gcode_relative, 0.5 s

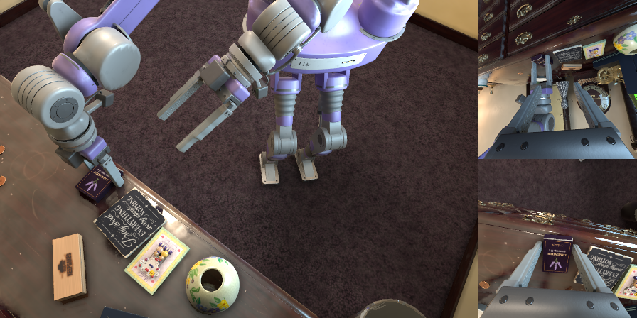R 403 -618 14, 0 0 -100, 62 79 0, 62. L 404 -457 152, 35 -78 -53, 91 41 0, 66. Camera 730 -405 616, -48 10 -87, 13 99 4

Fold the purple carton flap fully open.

T1 G91 G1 X0.0 Y0.0 Z0.0 A0.0 B0.0 C0.0 S50.6
